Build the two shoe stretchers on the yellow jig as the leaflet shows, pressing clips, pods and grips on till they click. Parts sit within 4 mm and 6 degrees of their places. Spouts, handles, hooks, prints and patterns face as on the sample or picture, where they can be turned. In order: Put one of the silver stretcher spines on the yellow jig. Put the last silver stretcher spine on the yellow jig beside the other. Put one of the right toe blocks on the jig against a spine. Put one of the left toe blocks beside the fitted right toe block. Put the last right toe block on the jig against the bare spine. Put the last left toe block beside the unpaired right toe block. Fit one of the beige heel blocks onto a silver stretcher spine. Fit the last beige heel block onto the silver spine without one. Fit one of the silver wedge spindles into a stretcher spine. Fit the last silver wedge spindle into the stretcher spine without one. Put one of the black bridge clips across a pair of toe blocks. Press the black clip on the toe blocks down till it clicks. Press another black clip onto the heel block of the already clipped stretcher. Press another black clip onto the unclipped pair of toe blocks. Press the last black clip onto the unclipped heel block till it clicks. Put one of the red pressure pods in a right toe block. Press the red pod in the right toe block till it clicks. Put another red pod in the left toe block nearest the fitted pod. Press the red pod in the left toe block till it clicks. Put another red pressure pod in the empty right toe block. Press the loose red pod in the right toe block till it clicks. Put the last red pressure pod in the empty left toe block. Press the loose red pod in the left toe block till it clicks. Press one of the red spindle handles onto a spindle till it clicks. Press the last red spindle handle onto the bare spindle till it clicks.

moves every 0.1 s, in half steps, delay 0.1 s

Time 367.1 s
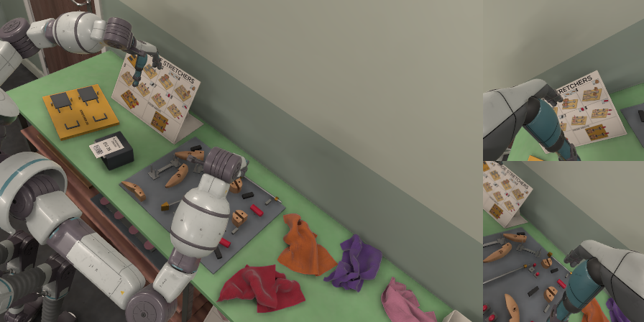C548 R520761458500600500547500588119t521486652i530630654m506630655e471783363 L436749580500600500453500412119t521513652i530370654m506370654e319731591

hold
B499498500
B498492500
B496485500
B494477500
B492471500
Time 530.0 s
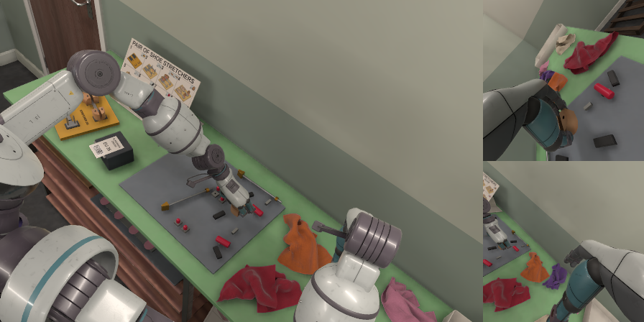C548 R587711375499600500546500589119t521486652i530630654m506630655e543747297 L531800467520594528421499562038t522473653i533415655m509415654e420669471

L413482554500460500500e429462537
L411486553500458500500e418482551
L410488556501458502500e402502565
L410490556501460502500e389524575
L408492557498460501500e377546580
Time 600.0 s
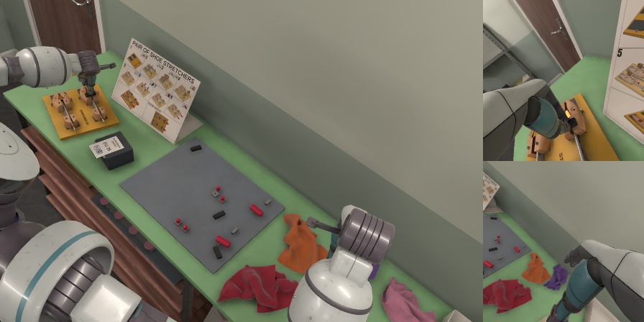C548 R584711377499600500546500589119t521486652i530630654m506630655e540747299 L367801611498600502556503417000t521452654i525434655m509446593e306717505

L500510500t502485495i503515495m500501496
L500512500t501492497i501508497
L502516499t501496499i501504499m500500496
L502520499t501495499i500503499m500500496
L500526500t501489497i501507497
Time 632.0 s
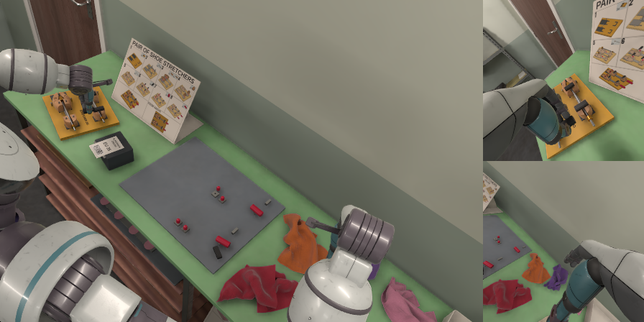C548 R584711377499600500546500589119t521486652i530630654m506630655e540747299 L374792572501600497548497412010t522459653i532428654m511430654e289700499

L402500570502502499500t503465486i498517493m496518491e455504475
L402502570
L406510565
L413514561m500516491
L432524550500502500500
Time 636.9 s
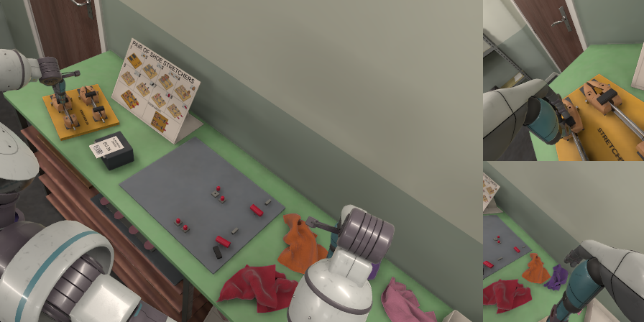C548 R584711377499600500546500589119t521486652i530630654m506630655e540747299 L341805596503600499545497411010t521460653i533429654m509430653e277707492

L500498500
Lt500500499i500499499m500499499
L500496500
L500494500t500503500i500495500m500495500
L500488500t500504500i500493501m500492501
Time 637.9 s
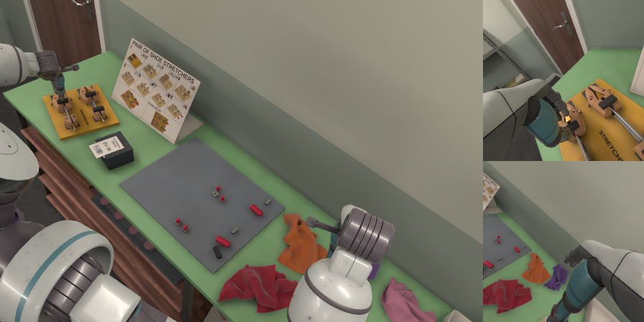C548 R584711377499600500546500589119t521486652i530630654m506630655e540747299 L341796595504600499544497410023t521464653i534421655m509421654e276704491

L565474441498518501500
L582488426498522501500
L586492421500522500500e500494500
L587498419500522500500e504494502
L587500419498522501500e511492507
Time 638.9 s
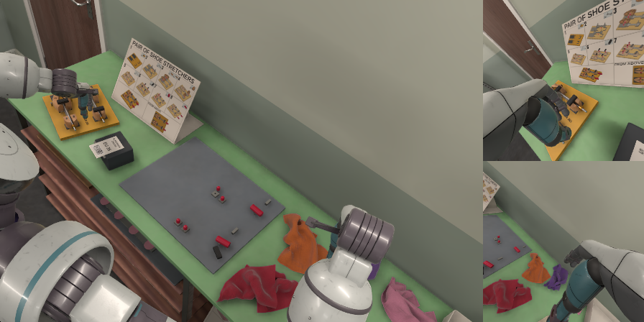C548 R584711377499600500546500589119t521486652i530630654m506630655e540747299 L379789560502600498511498401023t521464653i534421655m509421654e277700492

L587504419498524501500e538496521
L585508420498524501500e542498524
L587502423499522498500e549496524
L585508420499522498500e555500526
L588500420500522500500
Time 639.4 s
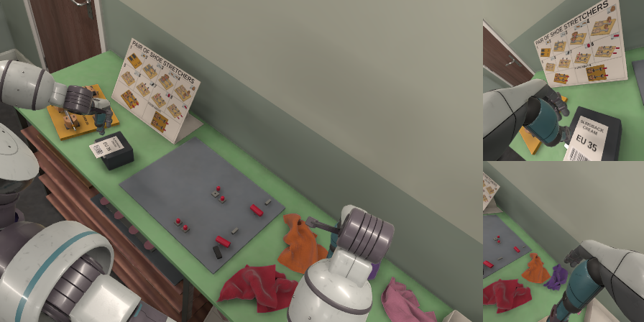C548 R584711377499600500546500589119t521486652i530630654m506630655e540747299 L400791539501600498491498400023t521464653i534421655m509421654e288700498

L587506419500522500500
L587506419500522500500
L585506420499522498500e575498525
L585506420500522500500
L586504421500522500500
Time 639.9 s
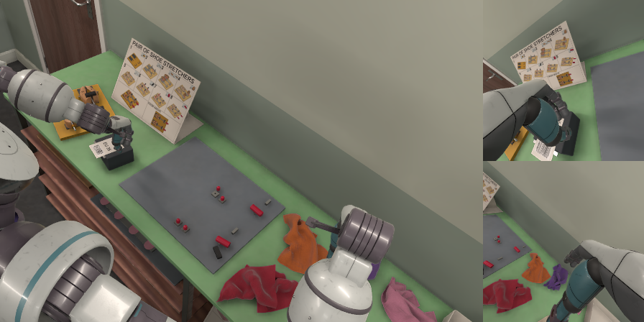C548 R584711377499600500546500589119t521486652i530630654m506630655e540747299 L422792519501600498472499404023t521464653i534421655m509421654e304699505

L587504419498522501500
L587506419497522499500e589502517
L587506419499524498500e592500513
L585506420500524500500
L585506420500522500500
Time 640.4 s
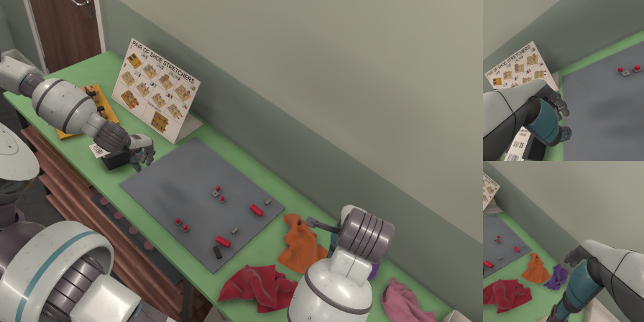C548 R584711377499600500546500589119t521486652i530630654m506630655e540747299 L444793498500600498454498411023t521464653i534421655m509421654e327700510

L585506420500522500500
L588506420501522497500e595508500
L587506419501522497500e599506495
L587508419500522500500e602508491
L585508420500522500500e599512486
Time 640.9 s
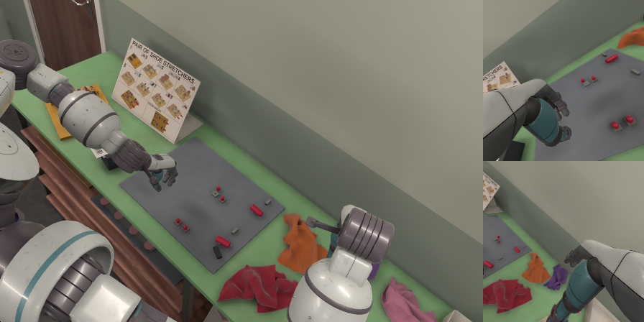C548 R584711377499600500546500589119t521486652i530630654m506630655e540747299 L464794479500600499439499421023t521464653i534421655m509421654e352701510

L585506420499522498500e595510481
L585508420499522498500
L584510418499524498500
L585508420502522499500
L587510419502522499500
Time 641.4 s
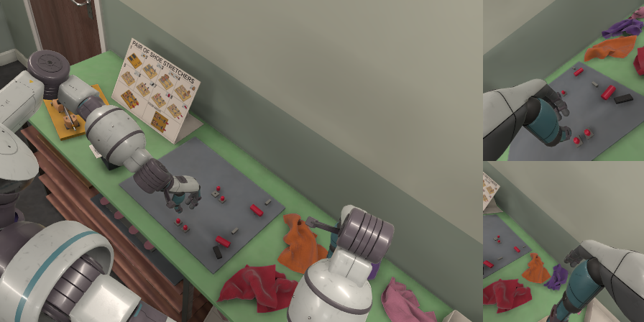C548 R584711377499600500546500589119t521486652i530630654m506630655e540747299 L487797457499600499423498436023t521464653i534421655m509421654e378704505

L587512419499522498500
L583514421499522498500
L579516425501522497500
L573522431501520497500
L558532445499518498500e545556471
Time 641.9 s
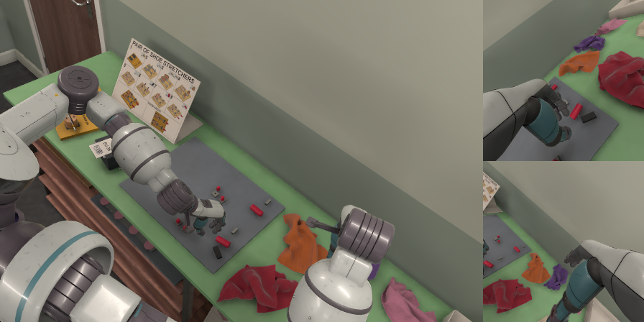C548 R584711377499600500546500589119t521486652i530630654m506630655e540747299 L509800436499600500412499452023t521464653i534421655m509421654e401708495

L540540462499514498500e518590483
L518542483499508498500e496600493
L505534497e491568496
L499522503e493532500
Le497508499
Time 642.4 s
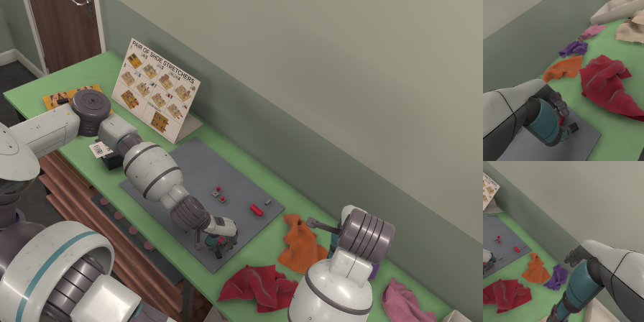C548 R584711377499600500546500589119t521486652i530630654m506630655e540747299 L518808427499600500408499461023t521464653i534421655m509421654e406726490

hold
hold
hold
L498510501
L497520499502500499500
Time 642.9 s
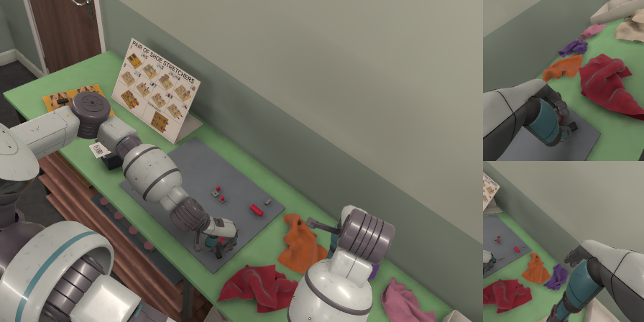C548 R584711377499600500546500589119t521486652i530630654m506630655e540747299 L518810427499600500408499461023t521464653i534421655m509421654e406727490

L497528499
L499528498503500501500e497538495
L500528500e490550494
L499526498e490550494
L501518502e492528495
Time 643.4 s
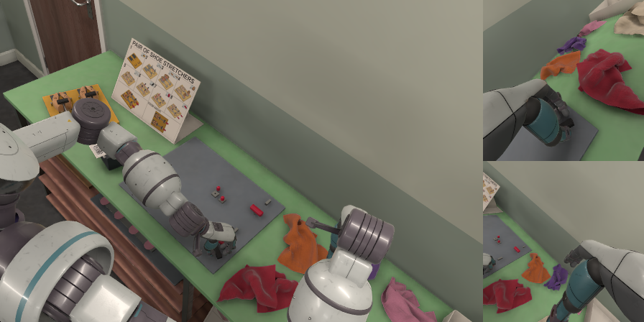C548 R584711377499600500546500589119t521486652i530630654m506630655e540747299 L517816427499600501408499461023t521464653i534421655m509421654e405734489

L498518501m500499501
L499516503m500497501
Lt500498500i500502500m500499502
Lt500494500i500506500m500502501
Lm500503501
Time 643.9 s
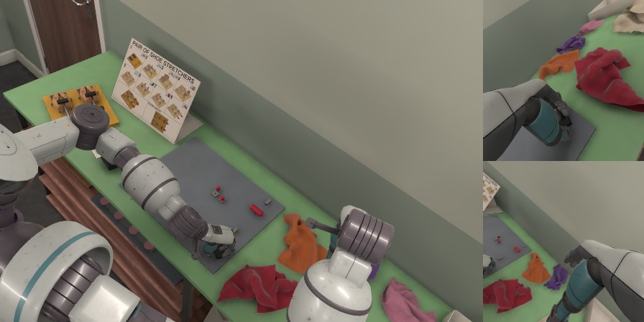C548 R583711377499600500546500589119t521486652i530630654m506630655e540747299 L517818427500600502408501462022t521464653i534421655m509423653e404738488

Lt500493500i500506500m500504501
Lt500492499i500506500m500505500
L502510503500500500500t500497499i500504500m500502500
Lt501484495i499506497m500505497
Lt503470489i497512494m499511494
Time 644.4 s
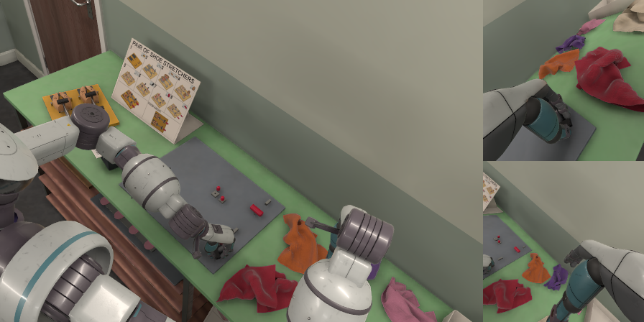C548 R584711377499600500546500589119t521486652i530630654m506630655e540747299 L517818427499600501408499461014t522462654i534428656m509427655e405737488

L500508504t504460483i496516493m499515492
L500502504
L502494503t504463485
L501482502i498517493
L501470502
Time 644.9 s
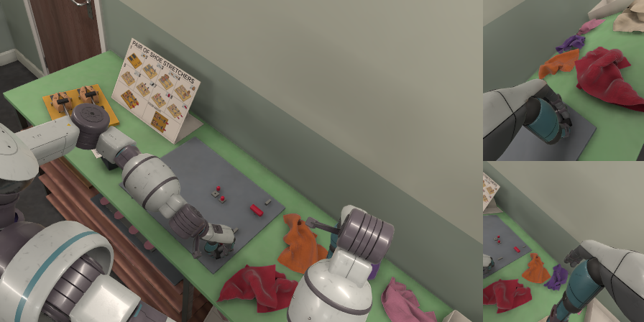C548 R584711377499600500546500589119t521486652i530630654m506630655e540747299 L517818427499600501408499462010t522458653i532428655m510428654e404737488

L498460501
L499460498
L500472500
hold
hold
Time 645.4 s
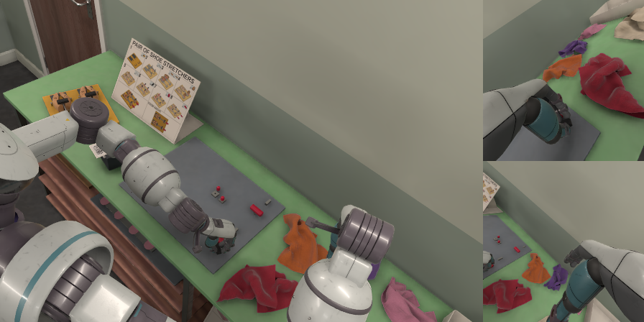C548 R584711377499600500546500589119t521486652i530630654m506630655e540747299 L517809427500600501408500461010t522458653i534429654m510428654e404732489

hold
hold
L500486500
L497472502500498500500
L483460515500492500500
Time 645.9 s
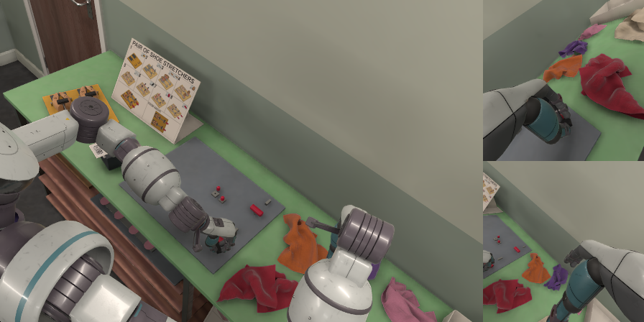C548 R584711377499600500546500589119t521486652i530630654m506630655e540747299 L517808427499600501408500461010t522458653i534429654m510428654e404732490

L466462529500486500500t505465485m498516492
L446468550500482500500
L429476565500478500500
L418482577500476500500
L412486580498474501500
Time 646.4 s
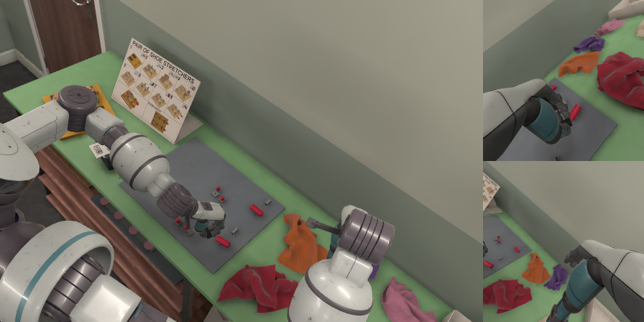C548 R584711377499600500546500589119t521486652i530630654m506630655e540747299 L505800439500600501414500448010t522458653i534429654m510428654e395727496

L409488582498472501500
L409490582501472502500
L409492582501472502500
L409494582499472503500
L409494582499472503500
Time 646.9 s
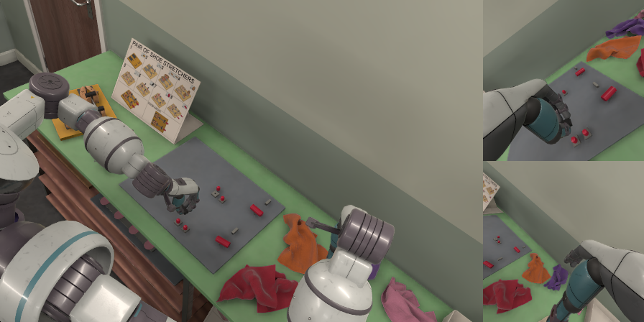C548 R584711377499600500546500589119t521486652i530630654m506630655e540747299 L483797459500600500429500429010t522458653i534429654m510428654e371724505

L409494582501474502500
L411494581500474500500
L408494580500472500500
L408494580501472502500
L411494581501472502500
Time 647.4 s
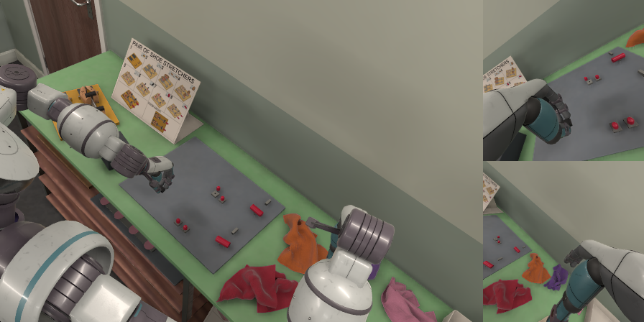C548 R584711377499600500546500589119t521486652i530630654m506630655e540747299 L460795480501600500448500415010t522458653i534429654m510428654e345722510

L411494581499472503500
L411494581498474501500
L411494581500474500500
L409496582500472500500
L409496582501472502500
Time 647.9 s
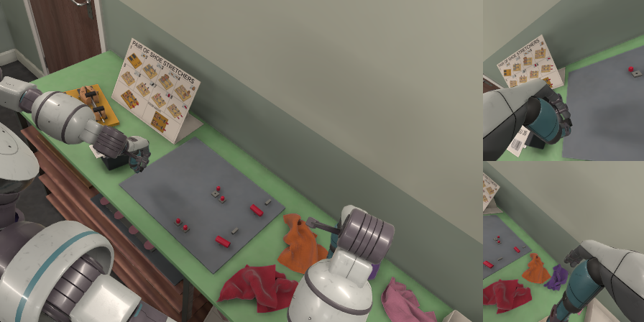C548 R584711377499600500546500589119t521486652i530630654m506630655e540747299 L437793500501600499470499405010t522458653i534429654m510428654e320720508

L411496581501472502500
L411496581501474502500
L410496579500474500500e427486476
L408496580500472500500e429484475
L409494582502472499500e435488473
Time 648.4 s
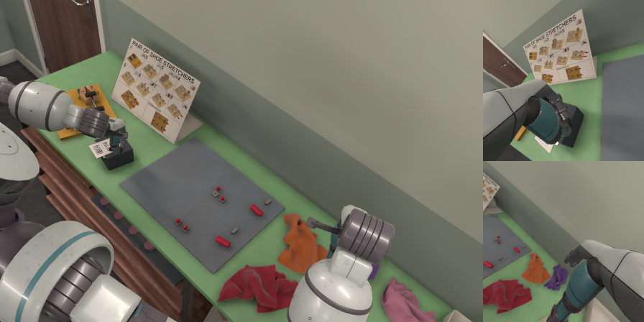C548 R584711377499600500546500589119t521486652i530630654m506630655e540747299 L414793521501600499493499400010t522458653i534429654m510428654e299718503

L411496581501472502500e441492475
L410498579501474502500e445492474
L410498579501474502500e450494474
L411498581502472499500e452494475
L411500581502472499500e462492479
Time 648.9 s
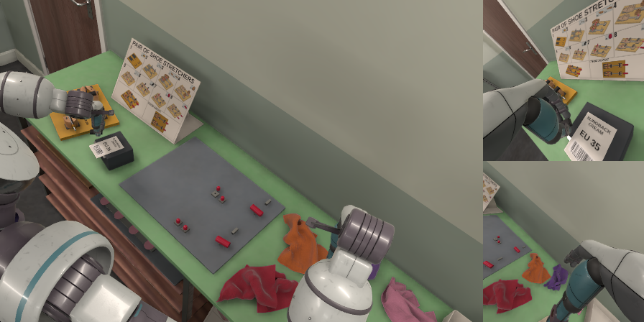C548 R584711377499600500546500589119t521486652i530630654m506630655e540747299 L391792542501600499517499401010t522458653i534429654m510428654e284716496

L410502579500472500500
L410500579501474502500
L412502580501474502500
L415508576501474502500
L421514570502476499500m497517491
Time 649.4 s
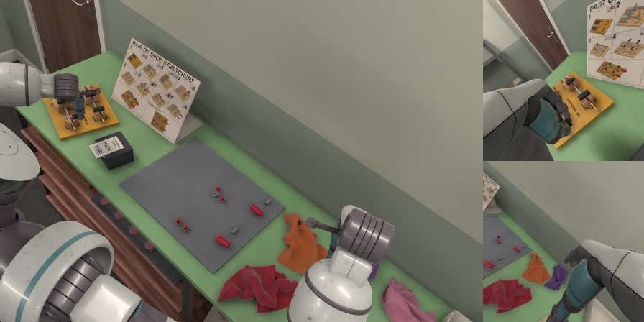C548 R584711377499600500546500589119t521486652i530630654m506630655e540747299 L369792562501600500540499408010t522458653i534429654m510428654e275715491

L438526556502478499500
L453536539503482501500
L477538520501490502500
L492536507501496502500e508504505
L502522499
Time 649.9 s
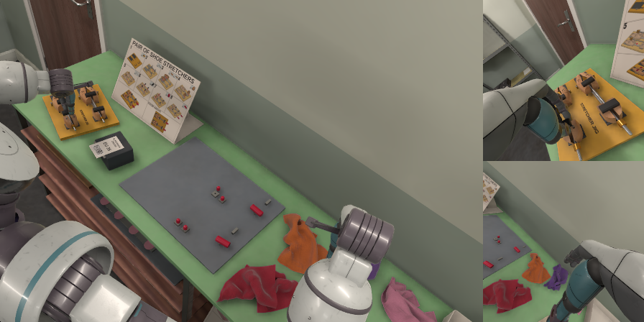C548 R584711377499600500546500589119t521486652i530630654m506630655e540747299 L356800573502600500553499415010t522458653i534428654m508428654e274717490

hold
hold
L500504500
L501510502500502500500m499516492
L501512502
